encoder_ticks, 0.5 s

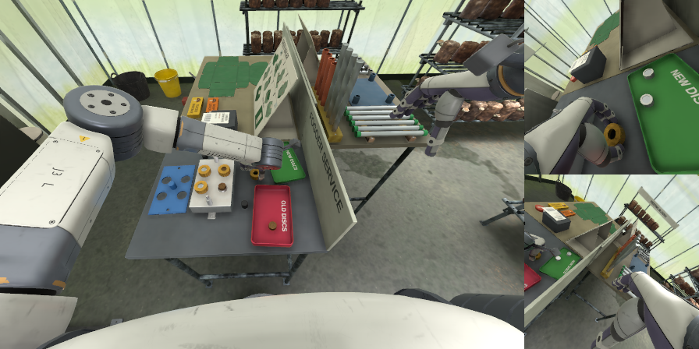R joints 98 89 -63 132 -92 89 -137, 398 -345 311, 0 0 -100, 100 0 0, 96, tips 15 -12 123, 21 106 124, 4 106 125, -13 107 122, -28 104 102. L joints 93 3 -117 89 58 -80 122, 554 -30 18, 0 0 -100, -91 -42 0, 38, tips 15 -19 124, 24 -70 125, 6 -73 125, -10 -43 56, -22 -42 51. Torso joints 631. Base. Head -6 52. Camera 124 -8 556, 61 -6 -79, -10 -99 0
3159,3061,1334,3555,1004,3058,493,96,15,-12,123,21,106,124,4,106,125,-13,107,122,-28,104,102,3100,2079,714,3065,2711,1142,3434,38,15,-19,124,24,-70,125,6,-73,125,-10,-43,56,-22,-42,51,631,0,0,2048,1981,2641

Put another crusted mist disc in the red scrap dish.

3160,3060,1335,3556,1004,3060,495,96,15,-12,123,21,106,124,4,106,125,-13,107,122,-28,104,102,3146,2128,736,3149,2719,1122,3423,49,15,-14,124,24,-79,125,6,-79,125,-10,-42,63,-22,-41,56,631,0,0,2048,1982,2641
